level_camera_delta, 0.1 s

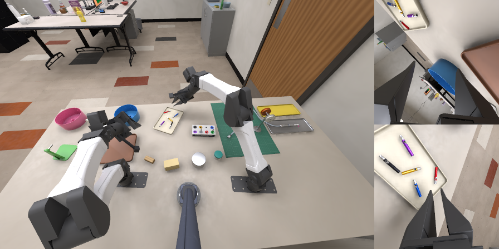R -79 530 563, -56 81 18, -55 -53 64, 16. L -281 555 388, 15 60 78, -76 57 -30, 75. Camera 635, 0 79 61, 100 0 0

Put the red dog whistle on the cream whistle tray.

done
